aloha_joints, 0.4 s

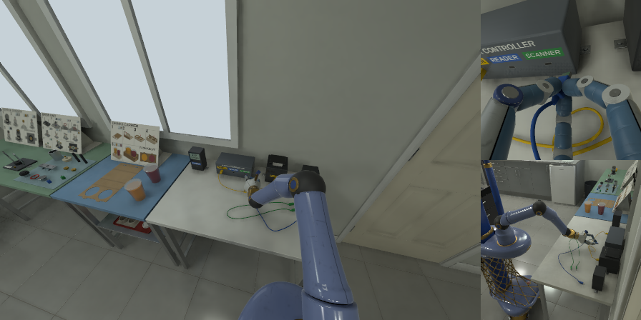R joints -6 60 23 97 14 -46 112, 721 251 82, 89 24 -38, -11 -70 -70, 5, tips 0 -8 145, 7 7 143, -10 10 145. Torso joints 541. Base. Camera 25 169 778, 77 16 -62, 20 -98 0
[-0.108, 1.054, 0.405, 1.691, 0.247, -0.804, 1.950, 0.03, 0.000, -0.008, 0.145, 0.007, 0.007, 0.143, -0.010, 0.010, 0.145, 0.541, 0.000, 0.000, 0.000]

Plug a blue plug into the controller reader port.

[-0.041, 1.217, 0.559, 1.554, -0.016, -0.792, 2.190, 0.00, 0.000, 0.008, 0.136, -0.002, 0.002, 0.138, 0.007, -0.006, 0.131, 0.541, 0.000, 0.000, 0.000]
